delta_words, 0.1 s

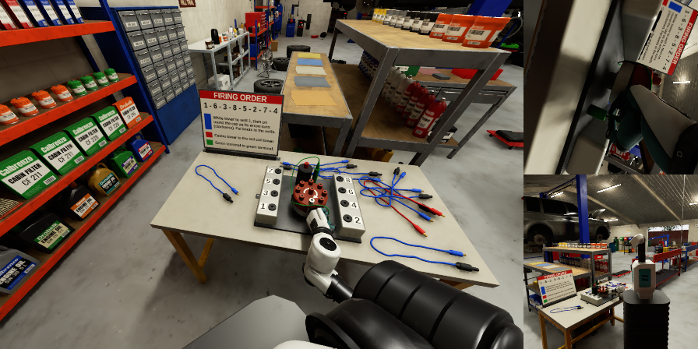R 254 593 376, 76 47 45, -54 7 84, 0, tips 13 36 106, 19 56 111, 7 45 63, -10 43 56, -22 42 51. Base. Head -30 42. Camera 651, 1 69 73, 100 -1 0

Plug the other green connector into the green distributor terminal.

R down 2 away 1 tipaway 0t500498500i500502500m500500500r500500500l500500500 B500500500
